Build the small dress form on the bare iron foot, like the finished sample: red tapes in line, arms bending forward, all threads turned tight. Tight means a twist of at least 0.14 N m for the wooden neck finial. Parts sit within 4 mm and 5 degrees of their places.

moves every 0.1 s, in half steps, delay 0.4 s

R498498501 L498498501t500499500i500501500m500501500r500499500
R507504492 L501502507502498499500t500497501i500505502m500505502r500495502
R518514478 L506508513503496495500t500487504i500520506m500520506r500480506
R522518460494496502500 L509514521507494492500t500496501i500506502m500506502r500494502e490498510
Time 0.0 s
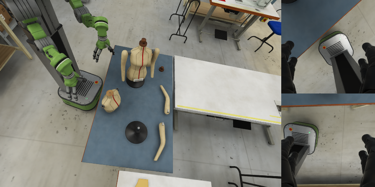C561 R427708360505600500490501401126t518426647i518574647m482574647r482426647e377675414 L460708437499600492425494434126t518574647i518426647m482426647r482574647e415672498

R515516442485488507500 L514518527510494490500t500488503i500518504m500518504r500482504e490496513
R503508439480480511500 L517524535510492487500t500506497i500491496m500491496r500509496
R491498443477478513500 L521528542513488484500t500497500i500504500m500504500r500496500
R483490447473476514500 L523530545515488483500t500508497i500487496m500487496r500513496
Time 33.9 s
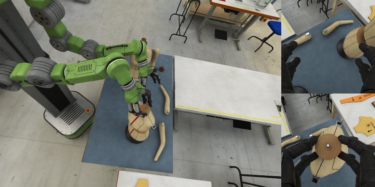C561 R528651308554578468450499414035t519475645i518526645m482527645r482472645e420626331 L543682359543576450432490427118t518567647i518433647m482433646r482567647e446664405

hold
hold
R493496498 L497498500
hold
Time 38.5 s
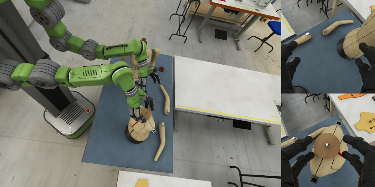C561 R530661307552579467447500415062t518461646i518539646m482539646r482460646e422629331 L543682359543576450432490427118t518567647i518433647m482433646r482567647e446664405

hold
R487484506 L499514498507502502500t500495500i500506500m500506500r500495500
R474468513 L502536496514504504500t500489500i500511500m500512500r500489500
R464450519 L501556492519506505500t500489500i500512500m500513500r500489500
R461440521 L500566487525508506500t500492500i500512500m500512500r500489500
R470430517497494502500 L499558486528508506500t500495500i500512500m500513500r500489500
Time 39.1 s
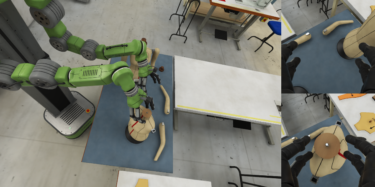C561 R530660307552579467447500415066t519459646i518541646m482540646r482459647e422629331 L543683359542576451432491427118t518567647i518433647m482433646r482567647e446664405

R483426508495488504500 L497544487527508504500t500496500i500512500m500513500r500489500
R496434501497490505500 L497524493522506503500t500494500i500512500m500513500r500489500
R500450497 L495508497517504502500t500493500i500510500m500505500r500488500
R500470497500500503500 Lt500491500i500505500m500505500r500495500
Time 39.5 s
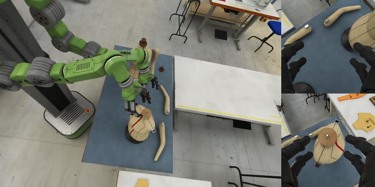C561 R523649311553579467447500415066t519459646i518541646m482540646r482459647e418628333 L544696357536585462428499430092t518555647i518447647m482448646r482554647e449664402

L494498499503500500500t500491500i500504500m500503500r500495500
Lt500491500r500497500
Lt500498500i500509499m500509499r500490499
Lt500486498i500525495m500525495r500475495
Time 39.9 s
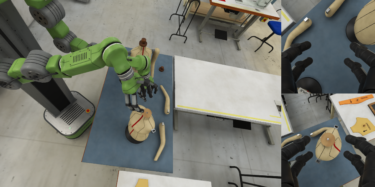C561 R523637312552579469452497412066t519459646i518541646m482540646r482459647e419619333 L544701356533591473426507434071t518548647i518460647m482460646r482541647e452663398

Lt500499500i500501500m500501500r500499500
Lt500499500i500493501m500493501r500507501
R497498500
R497498500
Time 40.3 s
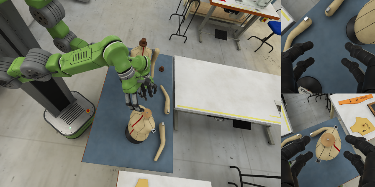C561 R523636312551580468452496412066t519459646i518541646m482540646r482459647e419617333 L543701356533591474426508434058t518540647i518466646m482466646r482534646e452662397

hold
hold
hold
B504501500
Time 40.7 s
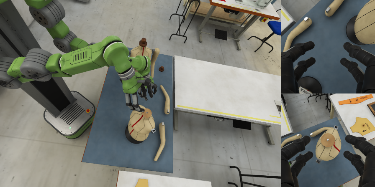C561 R524636312552580469452496412066t519459646i518541646m482540646r482459647e420617333 L543701356533591474426508434057t518537647i518464647m482464646r482536647e452662397

B511503500
B520505499
B527507499
B533509500
B539510500
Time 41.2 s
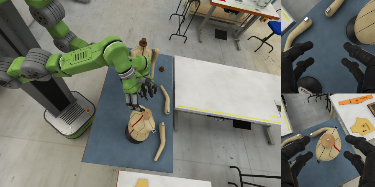C561 R524636311552579468452496412066t519459646i518541646m482540646r482459647e422617332 L545700356533591474426508434057t518537647i518463647m482463646r482537647e454662397

B543511499
B546512499
B547513499
B548513499
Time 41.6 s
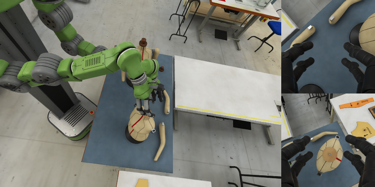C561 R537637306551580468452496412066t519459646i518541646m482540646r482459647e431616329 L557701351533591474426508434057t518537647i518463647m482463646r482537647e463662393

B547512499
B544511500
B541511500
B536510499
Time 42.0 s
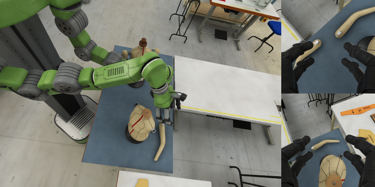C561 R556636298552580468452496412066t519459646i518541646m482540646r482459647e450617321 L576701343533591474425508434057t518537647i518463647m482463646r482537647e482662385

B529508499
B522506500
B516504500
hold
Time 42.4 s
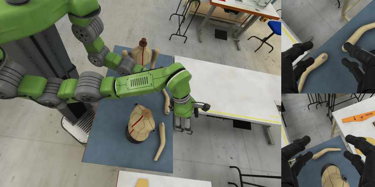C561 R575637291551580468452496413066t519459646i518541646m482540646r482459647e469617314 L595702335532591474425508434057t518537647i518463647m482463646r482537647e501662378

hold
hold
hold
hold
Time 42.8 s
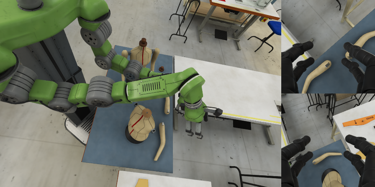C561 R584637287551580468452496413066t519459646i518541646m482540646r482459647e479617310 L604701332532591474425508434057t518537646i518463647m482463646r482537647e511662374

hold
hold
hold
hold
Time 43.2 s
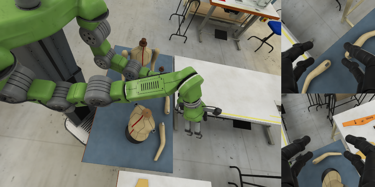C561 R582636288552580468452496413066t519459646i518541646m482540646r482459647e479617310 L603701332533591474425508434057t518537647i518463647m482463646r482537647e511662374

hold
L484512490500508500500
L475532479497516500500
L465554466497524500500
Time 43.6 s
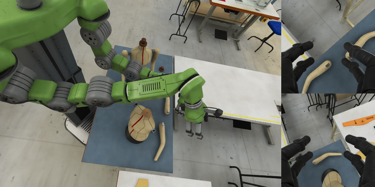C561 R583637287551580468452496413066t519459646i518541646m482540646r482459647e479617310 L604701332532591474425508434057t518537647i518463647m482463646r482537647e512662374

L458566457497530500500
L454572452496534501500
L453572451497534502500
L454574449497534502500
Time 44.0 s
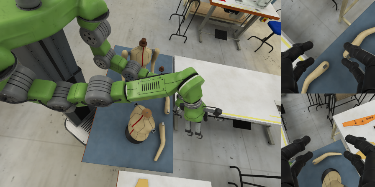C561 R583636288551580468452496413066t519459646i518541646m482540646r482459647e479617310 L600706329530591470420507440057t518537647i518463647m482463646r482537647e510664374

L457578450495534504500
L461578454497532505500
L463574457497532505500
L473560466497526502500
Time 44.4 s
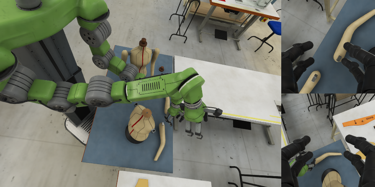C561 R583636287551580468452496413066t519459646i518541646m482540646r482459647e479617310 L590723318520590462407505463057t518537647i518463647m482463646r482537647e506671373

L480542478497518502500
L487520490498510501500
L493504498
hold
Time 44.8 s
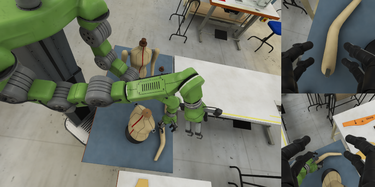C561 R583636287551580468452496413066t519459646i518541646m482540646r482459647e479617310 L582740307506590457401500486057t518537647i518463647m482463646r482537647e508674369

hold
hold
hold
L499514493
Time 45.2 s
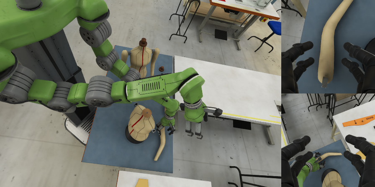C561 R583636287551580468452496413066t519459646i518541646m482540646r482459647e479617310 L580744305503590456400500493057t518537647i518463647m482463646r482537647e510674367

L502530486
L501536482
L498536481500500500500t500497500i500503500m500503500r500497500
L496532483t500492500i500508500m500508500r500491500
L497526487t500488500i500512500m500512500r500488500
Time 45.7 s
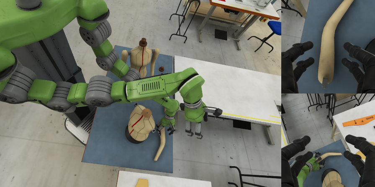C561 R583636287551580468452496413066t519459646i518541646m482540646r482459647e479617310 L580746305503590456400500493057t518537647i518463647m482463646r482537647e510674367

L497520490t500488500i500512500m500512500r500488500
L497514493t500488500i500512500m500512500r500488500
L496506495t500495499i500507498m500507499r500492498
Lt500485494i500522491m500523491r500477491
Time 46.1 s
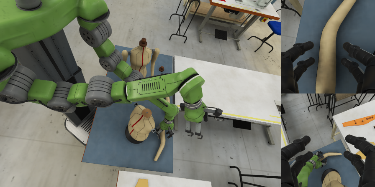C561 R583636287551580468452496413066t519459646i518541646m482540646r482459647e479617310 L581755300502590456400499493049t518532647i518467647m482467646r482532647e515672362

Lt500473486i500537479m500540478r500461478
Lt500467482i500544472m500547470r500454470
R496500498t500503500i500497500m500497500r500503500 L497496500r500454471
R491502495496494498500t500504500i500494500m500494500r500506499 L497478502r500455472
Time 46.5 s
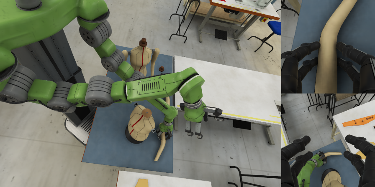C561 R583636288551580468452496413066t519459646i518541646m482540646r482459647e479617310 L581758299502590455400499493028t518522647i518478647m482475647r482523647e517671361

R486504488489488496500t500516498i500477497m500477496r500523496 L497458502m500547471
R479508483485482494500t500503500i500496500m500496500r500504500 L496440498500498503500
R474512480481478492500t500499501i500503501m500503501r500497501 L495428494496494508500
R470514478478476492500m500511502 L497426493490490516500
